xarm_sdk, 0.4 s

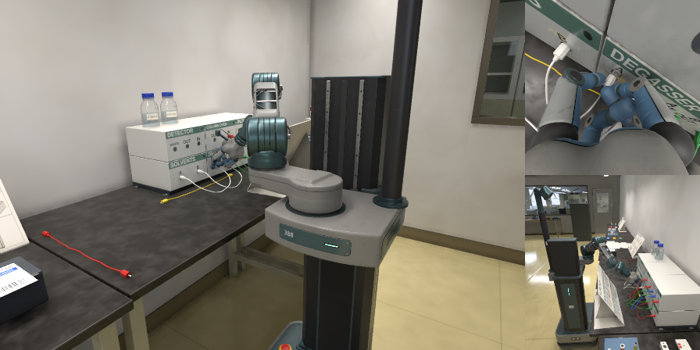R -277 -625 867, 14 -66 -74, -96 9 -26, 0, tips 0 -29 159, 4 0 152, 0 -13 138, 23 0 98. Base. Camera 811 331 1250, -80 -53 -29, -55 84 -2
arm.set_servo_cartesian([-277.1, -624.9, 867.3, -160.5, -38.6, -107.8])
arm.set_gripper_position(0)
arm.move_thumb(0.0, -29.0, 158.6)
arm.move_index(3.9, 0.0, 151.6)
arm.move_middle(0.0, -12.8, 138.3)
arm.move_ring(23.3, 0.0, 97.9)
base.move(0.0, 0.0, 0.0)

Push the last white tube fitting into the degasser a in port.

arm.set_servo_cartesian([-276.6, -623.9, 867.4, -160.4, -38.6, -107.7])
arm.set_gripper_position(103)
arm.move_thumb(0.0, -43.7, 156.7)
arm.move_index(-10.9, 0.0, 140.8)
arm.move_middle(0.0, -5.7, 144.5)
arm.move_ring(23.3, 0.0, 97.8)
base.move(0.1, 0.0, 0.0)
